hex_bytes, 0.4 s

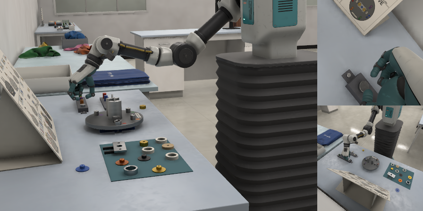R -298 366 1525, 0 100 0, -83 0 -56, 13, tips 17 27 106, 17 67 108, 6 43 74, -10 40 66, -22 39 60. Base. Camera 407, -1 25 97, 100 2 0

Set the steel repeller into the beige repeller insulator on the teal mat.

7F38058F8800800800DC8800800800800800800800800800800800800800800800800800800
